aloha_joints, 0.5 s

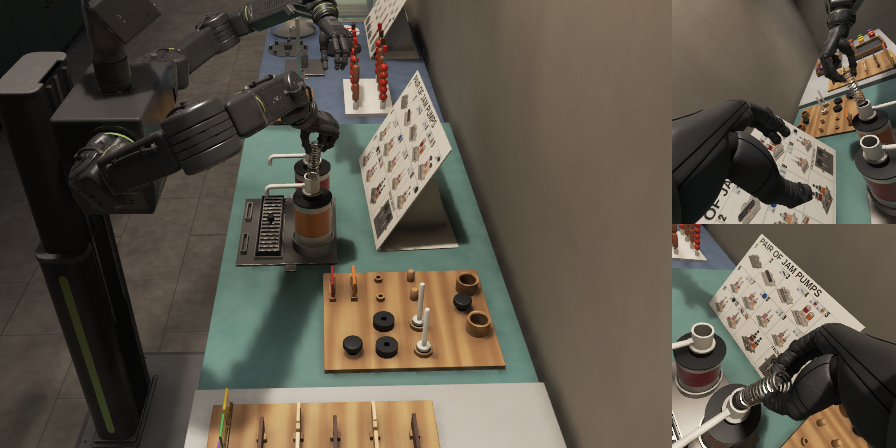R joints 130 34 -114 120 93 -42 64, 442 6 276, -12 22 -97, 86 50 1, 18, tips 13 22 104, 20 52 106, 5 53 105, -9 35 47, -18 35 43. L joints 84 75 -60 93 133 -75 -34, 477 297 335, 0 -39 -92, -51 79 -34, 54, tips 13 -6 105, 20 -73 105, 6 -73 105, -8 -34 55, -18 -33 50. Torso joints 681. Base. Camera 475 -1217 957, 0 81 -58, 100 -1 -1
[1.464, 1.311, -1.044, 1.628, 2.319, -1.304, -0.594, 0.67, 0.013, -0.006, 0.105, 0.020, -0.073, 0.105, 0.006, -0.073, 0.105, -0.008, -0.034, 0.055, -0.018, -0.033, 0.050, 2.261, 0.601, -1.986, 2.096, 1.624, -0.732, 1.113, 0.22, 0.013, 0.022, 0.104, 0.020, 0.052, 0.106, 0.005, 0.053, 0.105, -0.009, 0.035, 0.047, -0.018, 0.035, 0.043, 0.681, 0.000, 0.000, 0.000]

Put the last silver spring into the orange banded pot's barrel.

[1.464, 1.310, -1.044, 1.628, 2.319, -1.304, -0.593, 0.67, 0.013, -0.006, 0.105, 0.020, -0.073, 0.105, 0.006, -0.073, 0.105, -0.008, -0.034, 0.055, -0.018, -0.033, 0.049, 2.351, 0.409, -2.020, 2.121, 1.488, -0.841, 1.280, 0.04, 0.014, 0.038, 0.099, 0.019, 0.043, 0.103, 0.005, 0.046, 0.102, -0.008, 0.035, 0.047, -0.018, 0.035, 0.043, 0.681, 0.000, 0.000, 0.000]
